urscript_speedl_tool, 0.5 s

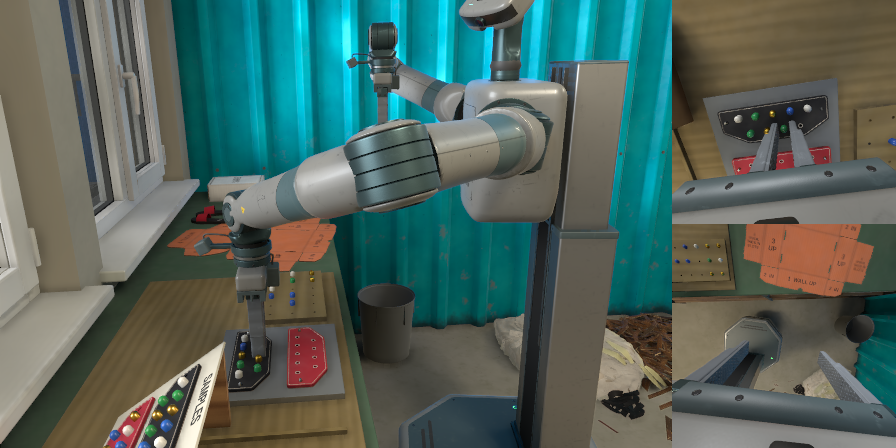R 127 201 1496, 0 100 0, 10 0 99, 128. L -154 496 864, 0 100 0, -7 0 100, 20. Base. Camera 537, -1 29 96, 100 3 0

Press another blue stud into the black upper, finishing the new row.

speedl(in_tool([-0.001, 0.000, 0.000, 0.00, 0.00, 0.00]), a=5) # right
rq_move(0) # right
speedl(in_tool([-0.021, 0.068, -0.057, 0.00, -0.01, 0.00]), a=5) # left
rq_move(211) # left
set_base([0.000, 0.000, 0.000])
